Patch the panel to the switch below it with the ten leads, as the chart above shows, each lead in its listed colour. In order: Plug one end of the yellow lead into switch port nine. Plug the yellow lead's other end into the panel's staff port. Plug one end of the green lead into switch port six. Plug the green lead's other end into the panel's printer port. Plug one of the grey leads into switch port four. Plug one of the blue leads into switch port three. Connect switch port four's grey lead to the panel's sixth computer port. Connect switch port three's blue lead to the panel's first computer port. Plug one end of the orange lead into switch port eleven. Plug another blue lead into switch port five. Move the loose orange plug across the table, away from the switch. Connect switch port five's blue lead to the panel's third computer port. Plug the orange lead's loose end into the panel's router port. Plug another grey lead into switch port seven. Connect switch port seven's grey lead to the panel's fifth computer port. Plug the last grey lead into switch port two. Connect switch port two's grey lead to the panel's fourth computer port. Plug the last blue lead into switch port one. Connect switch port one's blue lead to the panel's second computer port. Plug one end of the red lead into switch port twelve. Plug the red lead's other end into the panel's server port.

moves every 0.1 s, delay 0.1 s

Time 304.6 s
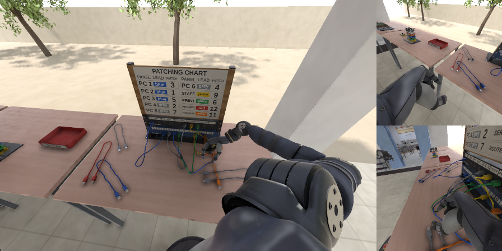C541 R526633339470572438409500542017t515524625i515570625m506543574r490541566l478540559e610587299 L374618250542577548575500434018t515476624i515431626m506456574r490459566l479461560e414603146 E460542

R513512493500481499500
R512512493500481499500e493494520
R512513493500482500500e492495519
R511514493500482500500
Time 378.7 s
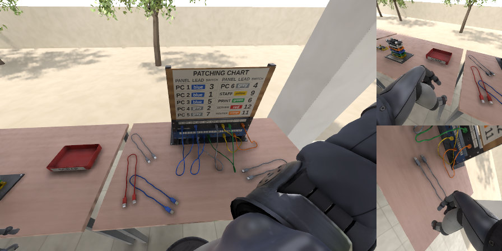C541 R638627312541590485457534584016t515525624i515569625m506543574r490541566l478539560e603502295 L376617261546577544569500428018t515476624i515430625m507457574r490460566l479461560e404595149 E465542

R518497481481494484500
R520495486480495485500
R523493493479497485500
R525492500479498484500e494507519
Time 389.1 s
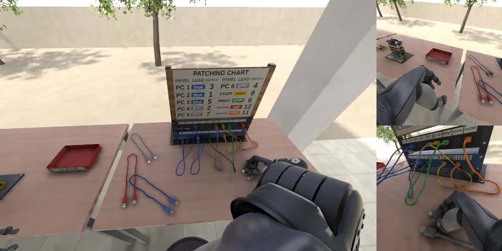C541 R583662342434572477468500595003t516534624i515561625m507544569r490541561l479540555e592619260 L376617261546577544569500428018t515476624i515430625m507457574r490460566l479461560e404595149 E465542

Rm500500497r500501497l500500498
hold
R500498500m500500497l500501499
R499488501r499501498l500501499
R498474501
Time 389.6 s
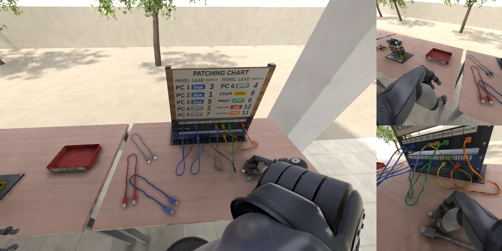C541 R583661342434572477468500595003t515534624i515561625m507544565r490541557l479540552e592619260 L376617261546577544569500428018t515476624i515430625m507457574r490460566l479461560e403595149 E465542

R494461504m500501498l500501499
R489454506500501500500
R487461506500507500500
R488474505501513500500
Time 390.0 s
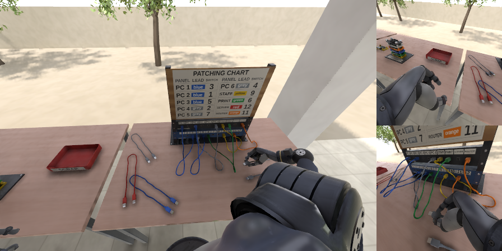C541 R580645344434572479469501595003t515534624i515561625m507545562r490542556l478541551e595617258 L376617261546577544569500428018t515476624i515430625m507457574r490460566l479461560e403595149 E465542

R490483504501516500500t501509497i502490497r500501500
R491487503500518500500t500507498i501492498
R491489503500519500500t501507498
R490490504500519500500
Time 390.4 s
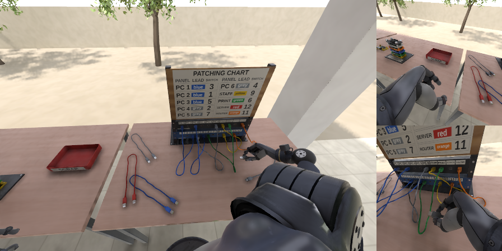C541 R575637346432573496494500600003t515534624i516561625m507545562r490543556l478541551e591619251 L376617261546577544569500428018t515476624i515430625m507457574r490460566l479461560e403595150 E465542

R489491504500519500500
R488493504500519499500
R487494505500519499500
R487494506500519499500
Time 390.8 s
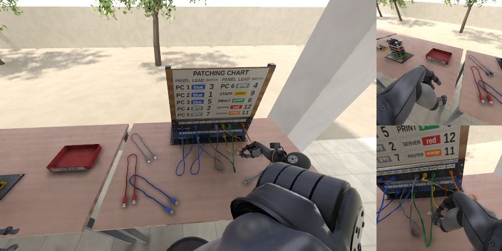C541 R571634349434574516523500597003t515534624i515561625m507545562r490543556l478541551e582622244 L376617261546577544569500428018t515476624i515430625m507457574r490460566l479461560e403595150 E465542

R487494506500519500500
R487495506500519500500e465515502
R486497507499519499500e465514504
R486499507499519499500e474508502
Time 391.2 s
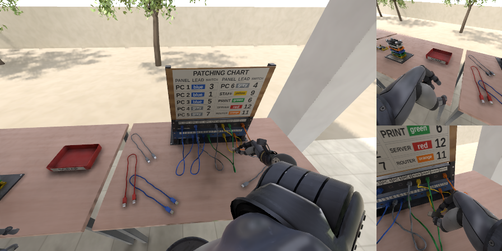C541 R565631352442574534550500587003t515534624i515561625m507545562r490543556l478541551e569627242 L376617261546577544569500428018t515476624i515430625m507457574r490460566l479461560e403594149 E465542

R487500508499519499500e480504501
R487501508499519499500e481505503
R488502509500519499500e480506506
R488503510500519499500e479506509
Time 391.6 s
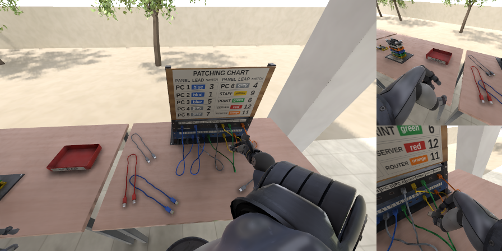C541 R560631356454575548573500569003t515534624i515561625m507545562r490543556l478541551e559630243 L376617261546577544569500428018t515476624i515430625m507457574r490460566l479461560e403594150 E465542

R489504510499519499500e480506513
R491506511499519500500e482505515
R492507511499519500500e485505517
R492507512499519499500e488505520
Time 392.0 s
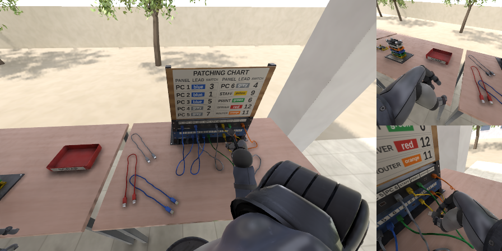C541 R556633361470575558589501545003t515534624i515561625m507545562r490543556l478541551e550633248 L376617261546577544569500428018t515476624i515430625m507457574r490460566l479461560e404595149 E465542

R492506512499519499500e491505523
R492507512499519500500e494504526
R489509514499517500500e492503527
R484510516499515500500e492502529
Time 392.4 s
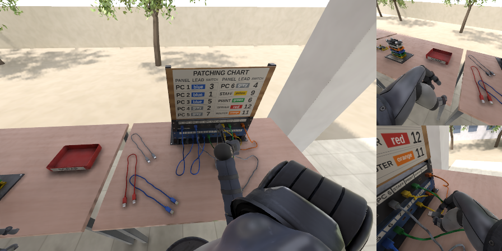C541 R552636366488576563598500518003t515534624i515561625m507545562r490543556l478541551e546634257 L376617261546577544569500428018t515476624i515430625m507457574r490460566l479461560e404595149 E465542

R473512521500509500500e500501533
R467515526e511499536
R480516527t501509498e520497535
R498514525e525495530
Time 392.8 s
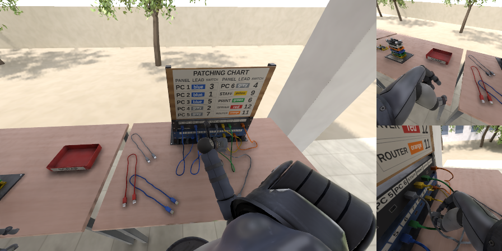C541 R541642376495576565600500507003t516535624i515561626m507545562r490543556l478541551e546635271 L376617261546577544569500428018t515476624i515430625m507457574r490460566l479461560e404595150 E465542

R504508519t501511497i502489497e519495523
R501502513t500509497i501490497e511496516
R499500508e508497511
R499500504e507498508
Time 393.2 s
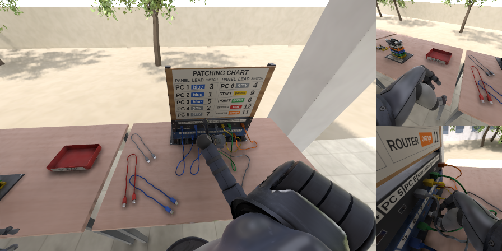C541 R541645384495576564600500508003t515535624i515561626m507545562r490543556l478541551e553633282 L376617261546577544569500428018t515476624i515430625m507457574r490460566l479461560e403595150 E465542

Ri502490497e504499504
hold
hold
hold
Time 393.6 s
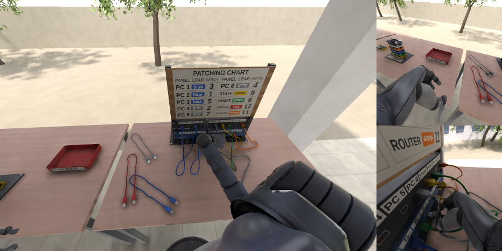C541 R541645384495576564600500508003t515535624i516561626m507545562r490543556l478541551e555632284 L376617261546577544569500428018t515476624i515430625m507457574r490460566l479461560e403595150 E465542

hold
hold
R498500502500504500500
R497500504500507499500
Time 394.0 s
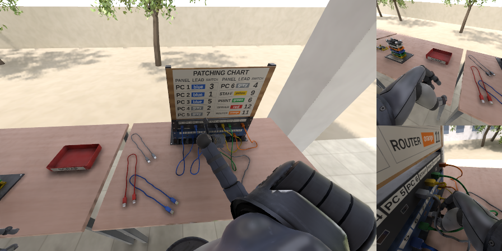C541 R542645384495576564600500507003t515535624i516561626m507545562r490543556l478541551e556632284 L376617261546577544569500428018t515476624i515430625m507457574r490460566l479461560e403595150 E465542

R497500504t501510497i501489496
R498500504499502500500
R499500504t501509498i501490497
R500500505500500500500
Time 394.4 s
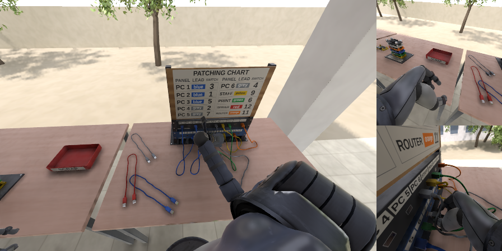C541 R541645386499577564600500501002t514535624i515561625m507545562r490543556l478541551e552632286 L376617261546577544569500428018t515476624i515430625m507457574r490460566l479461560e404595150 E465542

R499501506
R498501507
R498500507t502510497i502489497
R498500508t502511496i502487496
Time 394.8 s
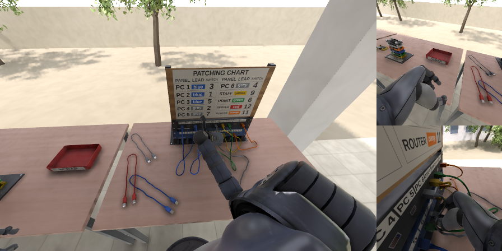C541 R540645388499577564600500501002t513536624i515562626m507545562r490543556l478541551e551632288 L376617261546577544569500428018t515476624i515430625m507457574r490460566l479461560e403595150 E465542

Rt503513496i502484495
Rt504514495i503482494
Rt504516494i503481493
Rt505518493i504479492
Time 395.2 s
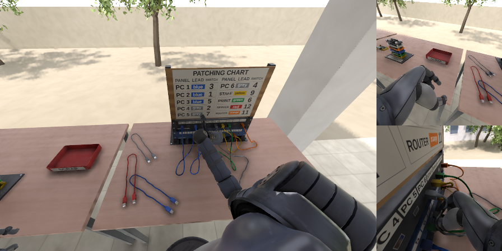C541 R540644389499577564600500501001t513537624i515562626m507545562r490543556l478541551e550632290 L376617261546577544569500428018t515476624i515430625m507457574r490460566l479461560e403595150 E465542

hold
hold
R499501502t504517494m500500501
R499501501t503511496i501484495m500500503r500499502l500500501
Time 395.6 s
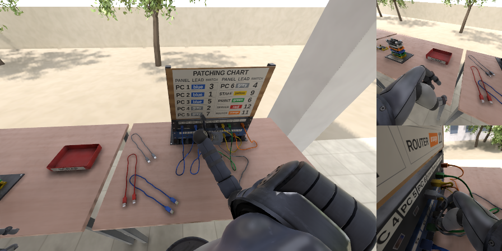C541 R540644389499577564600500501001t513537623i516562626m507545562r490543556l478541551e550632290 L376617261546577545569500428018t515476624i515430625m507457574r490460566l479461560e403595150 E465542

R499501501t502501499i500494498m500499506r500497504l501498505
R499502499t501493501i499501500m499499509r500498508
R501503491501496500500t502493501i500502500m499499508r500499507l501498507
R502503484502493500500t501493501
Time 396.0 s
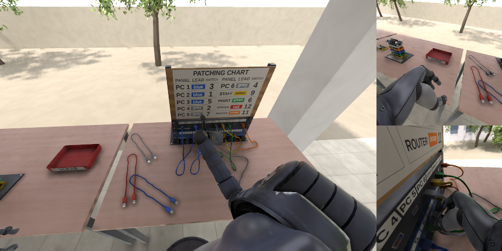C541 R540645388499576565600500502004t515534624i515563626m506543570r490540562l479539556e550632289 L376617261546577544569500428018t515476624i515430625m507457574r490460566l479461560e403595150 E465542

R502502487i500501499r500500502l500500503
R501501495t500496500i500500499m500500502r500500501
Rt500497500r500500501
hold
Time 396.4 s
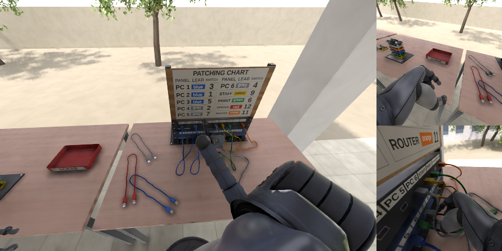C541 R541645384495575566600500507010t516529624i515564625m506543574r490540565l479539560e554633283 L376617261546577544569500428018t515476624i515430625m507457574r490460566l479461560e403595150 E465542

R500500500
Rt499503500i500498500
R502500501t499505500i500497500
R503500502t499505500
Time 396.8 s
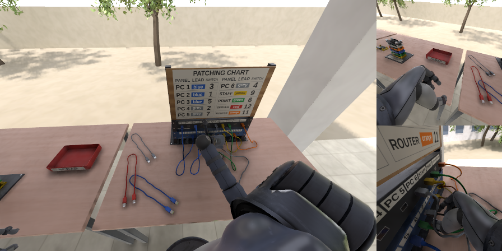C541 R541645384495575565600500507008t516530624i516564625m506543574r490540566l479539560e554633282 L376617261546577544569500428018t515476624i515430625m507457574r490460566l479461560e403595150 E465542

Rt500504500i500497500
Rt500504500i500497500
Rt500504500i500497500
R500500500t500504500i500497500
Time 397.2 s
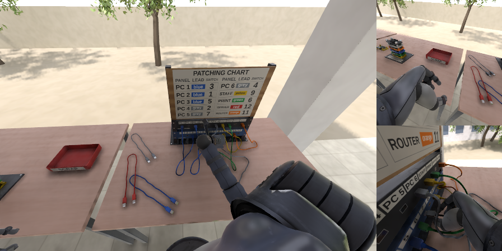C541 R542645384495575565600500507001t515535624i516560625m506543574r490540566l479539560e555633283 L376617261546577544569500428018t515476624i515430625m507457574r490460566l479461560e403595149 E465542

Rt500505500i500496500e504499502
R500500501t500501500i500501500
R499500503t501509497i501492497m500500499r500500499l500500499
R497500506t502515495i502486495m500500497r500500497l501500497
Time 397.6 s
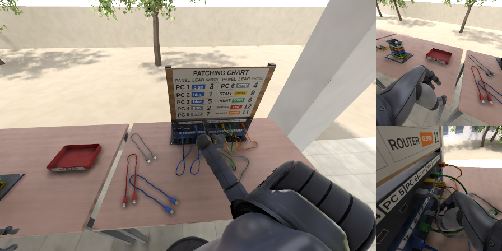C541 R542645384495575565600500507000t514537625i516559625m506543574r490540566l479539560e556632283 L376617261546577544569500428018t515476624i515430625m507457574r490460566l479461560e403595150 E465542

R496500510t503517494i503484494
R495499513t504517493i503482493m500500497r500500497
R494500515t505519493i504479492m500500497r500500497l501500497
R494500516t505520491i504477490m500500497
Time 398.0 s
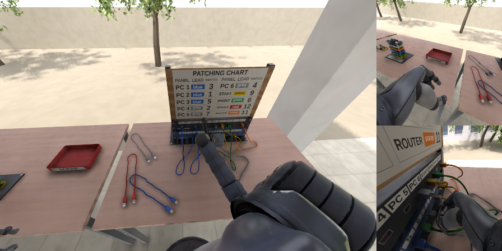C541 R540645387496576565600500506000t512541623i516559625m506543571r490540563l479539557e554632286 L376617261546577545569500428018t515476624i515430625m507457574r490460566l479461560e403595151 E465542

R496500514t506523490i505475489m500500497r500500497
R495500515m500500497r500501497l500500498 L499501503
Rm500500497l500500498 L499501504
Rm500500497r500501497l500501498
